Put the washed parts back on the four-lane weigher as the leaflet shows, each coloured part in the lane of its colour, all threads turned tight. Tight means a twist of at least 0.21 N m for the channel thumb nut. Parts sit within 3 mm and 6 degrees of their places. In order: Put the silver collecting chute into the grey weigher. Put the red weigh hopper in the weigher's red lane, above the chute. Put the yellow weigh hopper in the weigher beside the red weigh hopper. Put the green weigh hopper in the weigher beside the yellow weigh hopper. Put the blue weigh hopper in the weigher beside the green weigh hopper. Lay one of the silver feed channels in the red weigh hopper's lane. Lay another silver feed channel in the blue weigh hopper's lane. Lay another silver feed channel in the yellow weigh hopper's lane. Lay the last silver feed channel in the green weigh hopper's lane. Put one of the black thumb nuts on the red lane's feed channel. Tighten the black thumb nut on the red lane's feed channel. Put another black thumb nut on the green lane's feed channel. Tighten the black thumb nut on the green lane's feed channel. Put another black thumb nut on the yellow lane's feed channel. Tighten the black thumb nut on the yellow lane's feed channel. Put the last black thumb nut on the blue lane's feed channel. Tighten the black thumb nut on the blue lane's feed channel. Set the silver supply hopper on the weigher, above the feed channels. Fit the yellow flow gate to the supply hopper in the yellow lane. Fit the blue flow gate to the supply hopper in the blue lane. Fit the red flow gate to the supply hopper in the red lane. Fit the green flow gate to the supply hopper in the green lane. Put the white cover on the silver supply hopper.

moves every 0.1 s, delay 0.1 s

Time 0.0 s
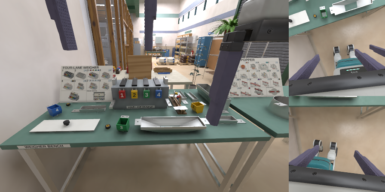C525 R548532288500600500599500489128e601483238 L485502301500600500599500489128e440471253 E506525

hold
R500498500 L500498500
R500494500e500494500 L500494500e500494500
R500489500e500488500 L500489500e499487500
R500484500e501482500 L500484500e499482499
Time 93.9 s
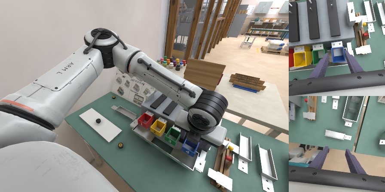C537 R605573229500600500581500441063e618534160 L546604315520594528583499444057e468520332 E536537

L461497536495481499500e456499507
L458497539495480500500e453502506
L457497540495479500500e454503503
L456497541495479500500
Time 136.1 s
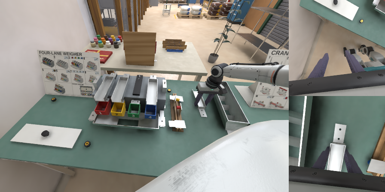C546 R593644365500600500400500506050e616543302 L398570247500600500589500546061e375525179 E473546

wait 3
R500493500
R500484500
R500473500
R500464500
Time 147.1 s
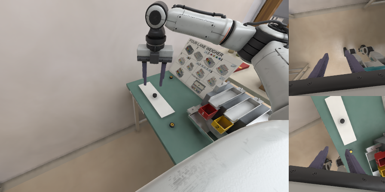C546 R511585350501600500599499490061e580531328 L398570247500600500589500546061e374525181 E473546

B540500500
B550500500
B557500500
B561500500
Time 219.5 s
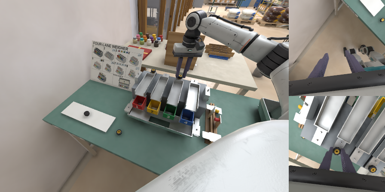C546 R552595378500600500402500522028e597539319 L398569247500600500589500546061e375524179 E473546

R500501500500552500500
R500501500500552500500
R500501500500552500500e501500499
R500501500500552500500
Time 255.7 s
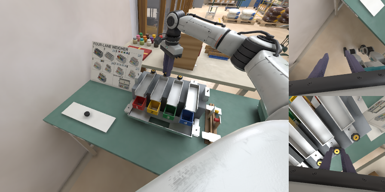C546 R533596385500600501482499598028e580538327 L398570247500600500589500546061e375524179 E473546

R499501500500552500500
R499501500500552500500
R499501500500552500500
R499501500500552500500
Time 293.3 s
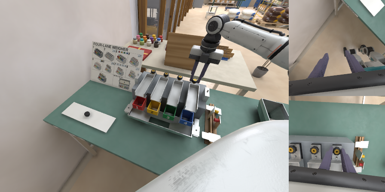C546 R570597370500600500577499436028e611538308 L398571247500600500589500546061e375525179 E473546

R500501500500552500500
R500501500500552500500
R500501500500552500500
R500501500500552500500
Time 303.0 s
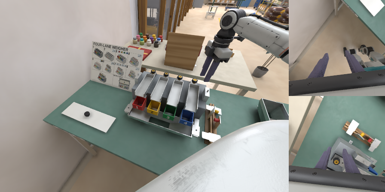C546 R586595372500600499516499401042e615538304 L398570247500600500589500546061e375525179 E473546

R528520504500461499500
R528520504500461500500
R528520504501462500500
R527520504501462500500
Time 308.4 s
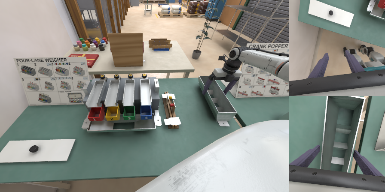C546 R614628377500600500600500498122e615544303 L398570247500600500589500546061e375525179 E473546

R500500500500501500492
hold
hold
hold
hold
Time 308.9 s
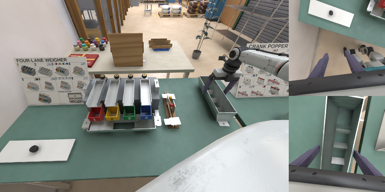C546 R614628377500600500600500497114e615544303 L398570247500600500589500546061e375525179 E473546

R500500500500500500492
hold
R500500500500500500492
hold
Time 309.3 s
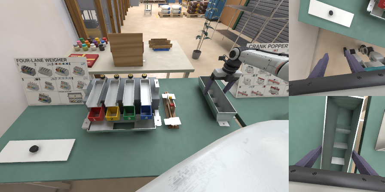C546 R614628377500600500600500497100e615544303 L398570247500600500589500546061e375525179 E473546

R500500500500500500492
hold
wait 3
R500493500
R500484500
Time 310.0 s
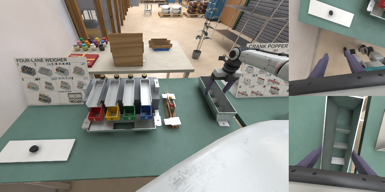C546 R614628377500600500600500497100e615544303 L398570247500600500589500546061e375525179 E473546

R500470500500500500500
R499457500
R499447500
R500442501
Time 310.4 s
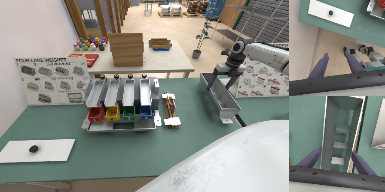C546 R614615376500600499600500497100e616541302 L398570247500600500589500546061e375524178 E473546

R500439500
R499438500
R498438500
R497440500
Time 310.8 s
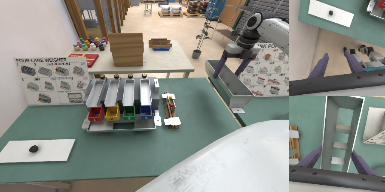C546 R614589377500600499600500497100e614537304 L398570247500600500589500546061e375524178 E473546

R491450499501502500500e490486510
R485462499501504500500e492487508
R482468499500505500500e494486505 Le501501500
R470473497500509500500e495483503
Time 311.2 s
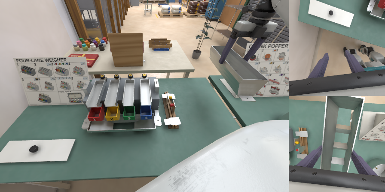C546 R610569376500600500600500492100e611531308 L398570247500600500589500546061e375524179 E473546

R453480495501514500500e497485502
R442488494501516500500e495493504
R439495494500517500500e491497507
R438498494499517500500
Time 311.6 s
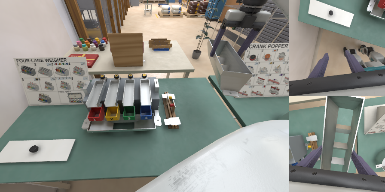C546 R589563374500600500595500470100e609527309 L398571247500600500589500546061e375525178 E473546

R439499494499517500500
R438498493500517500500
R438498493500517501500
R439498494500516501500e475493515
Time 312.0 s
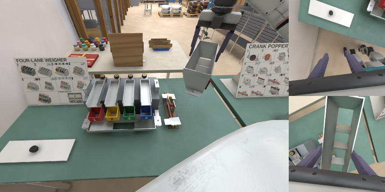C546 R563564372500600500583500445100e600526316 L398571247500600500589500546061e375524178 E473546

R439499494500516500500e473489514
R438498494500517500500e468487515
R438498494500517501500e465490515
R439498494500517500500e461492514
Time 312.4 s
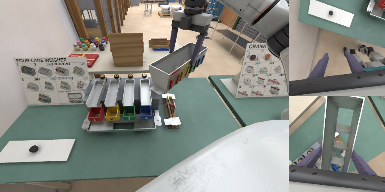C546 R537564369500600500566500425100e587522322 L398570247500600500589500546061e375524178 E473546

R439498493500517500500e458493513
R439498493500518500500e456494510
R440498494500518501500e453494508
R440498494500517500500e450494504
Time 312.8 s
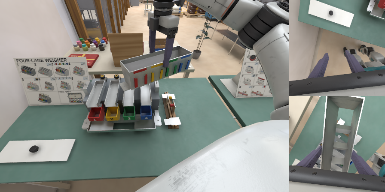C546 R510565367500600500542500409100e567519327 L398571247500600500589500546061e375525178 E473546

R440498494501517500500e448494501
R441498493501516500500e447496497
R445498493500516501500e449496493
R455501495500513501500e457497491
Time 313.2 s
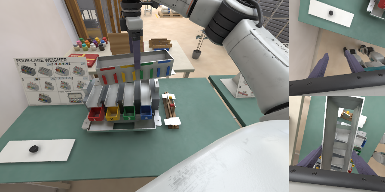C546 R484565364500600500517500401100e544517326 L398571247500600500589500546061e375524178 E473546

R467505497500510500500e467502491
R482509498500505500500e481504496
R494511499e496505500
R500507500500500500500e502503501
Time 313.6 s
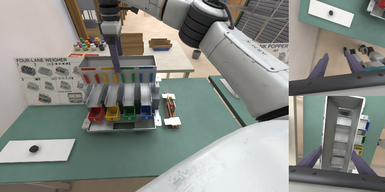C546 R472569363500600500504500400100e535519325 L398571247500600500589500546061e375525178 E473546

Re502501501
hold
hold
hold
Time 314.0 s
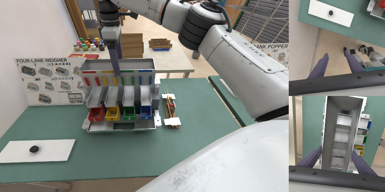C546 R472571363500600500504500400100e535520325 L398571247500600500589500546061e375525178 E473546

hold
R501496499
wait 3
R500498499499500500500
R500499498
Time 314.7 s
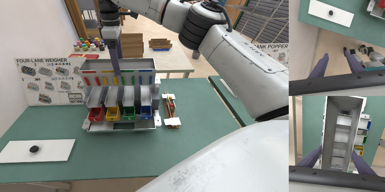C546 R472571363500600500504500400100e535520325 L398571247500600500589500546061e375525178 E473546

R500500498
R501500499
R501501500
R500502500
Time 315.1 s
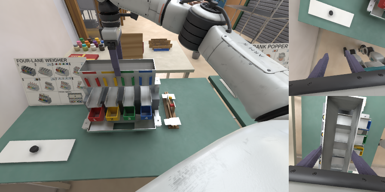C546 R472573363500600500504500400100e535521325 L398571247500600500589500546061e375525178 E473546

R500502499
R500503499
R500503499
R500502499
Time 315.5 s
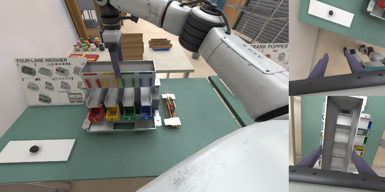C546 R472575363500600500504500400100e535522326 L398571247500600500589500546061e375525178 E473546

R500500499
hold
hold
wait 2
R500499499500500500516
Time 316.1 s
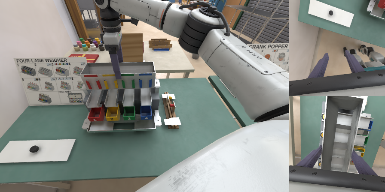C546 R472576363500600499504499400100e536522326 L398571247500600500589500546061e375525178 E473546

hold
hold
hold
hold
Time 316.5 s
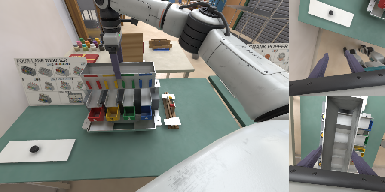C546 R472576363500600500504500400115e536522326 L398571247500600500589500546061e375525178 E473546

hold
hold
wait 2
R500501500
R500502500
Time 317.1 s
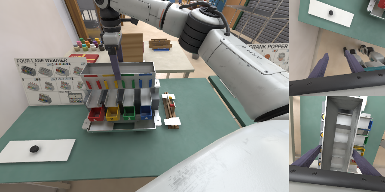C546 R472576363500600500504500400116e535522326 L398571247500600500589500546061e375525179 E473546

hold
hold
hold
R500493500
R500486500
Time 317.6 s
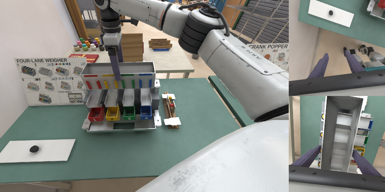C546 R472576363500600499503499400116e535522326 L398571247500600500589500546061e375525178 E473546

R500483500
R500485500
R500491500
hold
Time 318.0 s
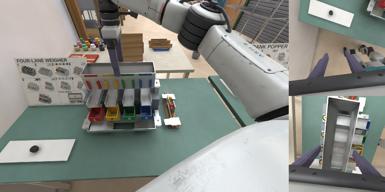C546 R472569363500600500504500400116e534519325 L398571247500600500589500546061e375525179 E473546

R500500500
hold
R500499500500500500492
R501492500
R502486500500497500500
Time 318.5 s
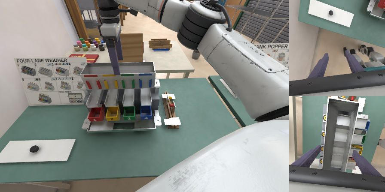C546 R472568363500600499503499400116e534519324 L398571247500600500589500546061e375525178 E473546

R509487500500488500500
R518492501500479500492e519494503
R526495502500471500500
R530497501500465500492
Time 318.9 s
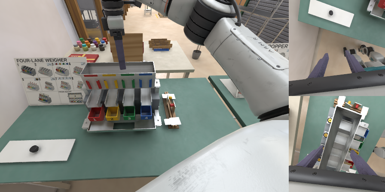C546 R479563363500600500532500405100e541516326 L398570247500600500589500546061e375525179 E473546

R531497501500462499500
R532498501500461499492
R532498501500461499500
R533498501500461499492e532498500
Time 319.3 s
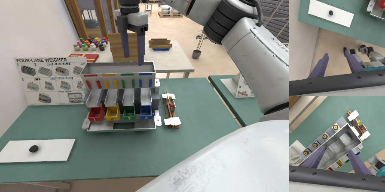C546 R493562364501600501579500439084e555518328 L398570247500600500589500546061e375525179 E473546

R532498501500461500500e534493497
R532498501500462500492e531496497
R532498501500462499500e528502497
R532498501500461499492e528504496
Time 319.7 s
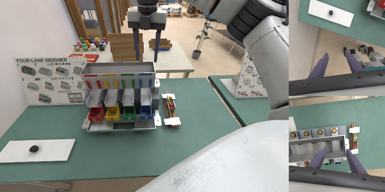C546 R507562364500600502600500493068e569517327 L398571247500600500589500546061e375525179 E473546

R532498502500461500500e528504495
R532497501500461500492
R531497501501461500500
R531498501501461500492
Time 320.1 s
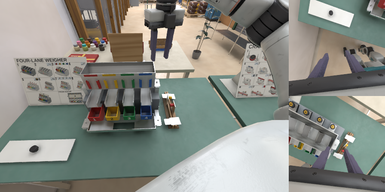C546 R521560365498600503587500550052e581519324 L398571247500600500589500546061e375525179 E473546

R532498501500461500500
R532500501500461499492
R532506501501461499500e524507490
R530515501500463500496e524508489
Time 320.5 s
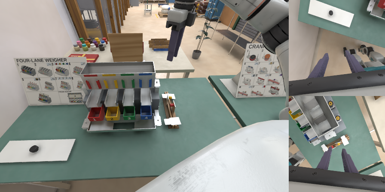C546 R535561365497600502544499590036e592522320 L398571247500600500589500546061e375525179 E473546

R523534500500471500500
R514552500500482500500
R506561501500491500500
R502562501
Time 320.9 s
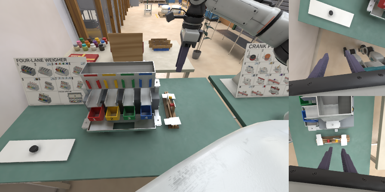C546 R542581365496600501515500599032e600530317 L398570247500600500589500546061e375524179 E473546

R500562500
R500561500
R500556500
R500548500
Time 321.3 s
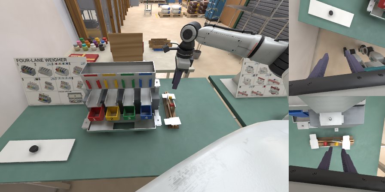C546 R542607365496600501515500599032e602538316 L398570247500600500589500546061e375524179 E473546

R500536500
R500525500
R500512500
R500503500
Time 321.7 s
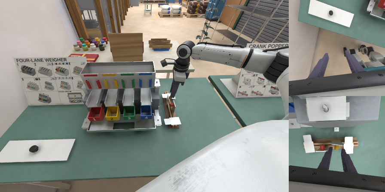C546 R542619365496600501515500599032e601542316 L398570247500600500589500546061e375524179 E473546

hold
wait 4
R500499501
hold
hold
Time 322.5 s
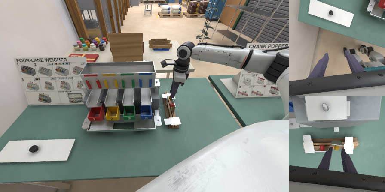C546 R542619365496600501515500599032e601542316 L398570247500600500589500546061e375524179 E473546

hold
R499505499503502499500
R498510498506503499500
R498514498505502499500
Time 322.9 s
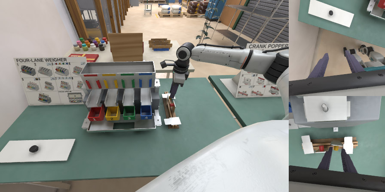C546 R542621365497600506517495598032e602542315 L398570247500600500589500546061e375524179 E473546

R499516499e500501500
R499514500
R500510500
R500506499
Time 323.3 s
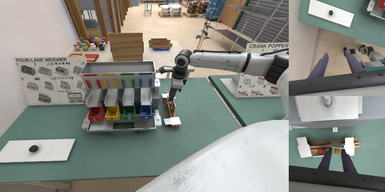C546 R541626365498600507518493598032e602543315 L398570247500600500589500546061e375524179 E473546

hold
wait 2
R501500500500500500494
hold
R500500500
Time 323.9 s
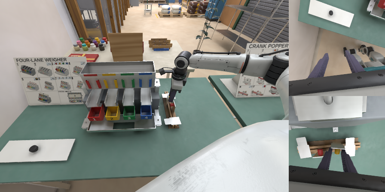C546 R542627365498600507518493598032e602543315 L398570247500600500589500546061e375524179 E473546

hold
R500500500500500500494
hold
R500500500500500500494
